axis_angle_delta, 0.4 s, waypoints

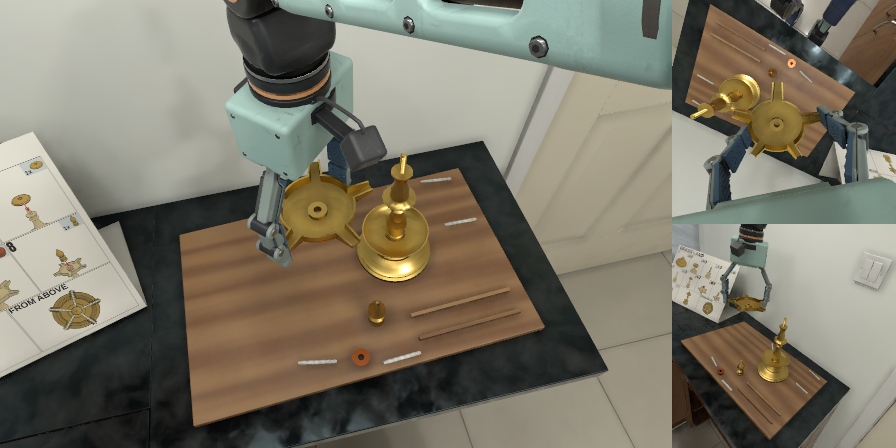R 491 127 253, 1 1 -100, -76 65 0, 108. Base. Camera 206 119 657, 55 -4 -83, -14 -99 -5

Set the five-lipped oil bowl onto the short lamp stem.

position: 5.8 -8.9 5.0; rotation: -0.03 -0.05 -1.00 5.1; gripper: 9.6
base: 0.0 0.0 0.0
